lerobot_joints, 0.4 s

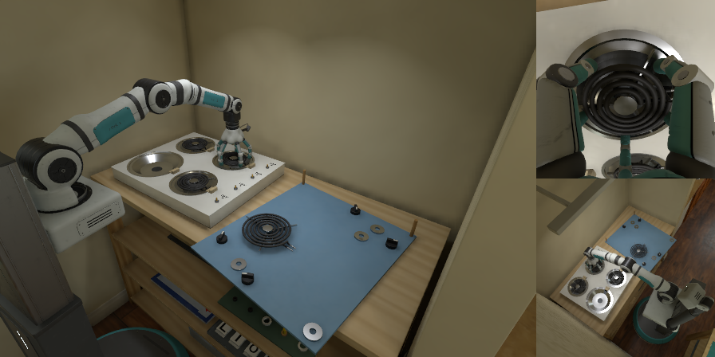R joints 2 68 46 0 66 152, 789 -26 76, -1 0 -100, -90 -43 0, 129, tips 0 -74 147, 69 -23 146, 42 58 147, -43 58 147, -69 -23 146. Torso joints 773. Base. Camera -267 -853 761, 74 44 -51, 53 -85 2
{"j1.pos": 2.2, "j2.pos": 68.0, "j3.pos": 45.7, "j4.pos": 0.2, "j5.pos": 66.5, "j6.pos": 152.0, "grip.pos": 81, "thumb_x.pos": 0.0, "thumb_y.pos": -73.7, "thumb_z.pos": 146.8, "index_x.pos": 69.4, "index_y.pos": -23.1, "index_z.pos": 146.4, "middle_x.pos": 42.4, "middle_y.pos": 58.0, "middle_z.pos": 146.9, "ring_x.pos": -42.7, "ring_y.pos": 57.5, "ring_z.pos": 146.8, "little_x.pos": -69.0, "little_y.pos": -23.0, "little_z.pos": 146.4, "t1.pos": 772.5, "forward.pos": 0.0, "left.pos": 0.0, "turn_left.pos": 0.0}

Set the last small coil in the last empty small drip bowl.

{"j1.pos": 2.2, "j2.pos": 68.0, "j3.pos": 45.6, "j4.pos": 0.2, "j5.pos": 66.6, "j6.pos": 152.0, "grip.pos": 84, "thumb_x.pos": 0.0, "thumb_y.pos": -76.7, "thumb_z.pos": 146.7, "index_x.pos": 71.4, "index_y.pos": -23.7, "index_z.pos": 147.2, "middle_x.pos": 43.0, "middle_y.pos": 59.8, "middle_z.pos": 146.9, "ring_x.pos": -42.6, "ring_y.pos": 58.5, "ring_z.pos": 146.8, "little_x.pos": -71.9, "little_y.pos": -23.5, "little_z.pos": 146.3, "t1.pos": 772.6, "forward.pos": 0.0, "left.pos": 0.0, "turn_left.pos": 0.0}
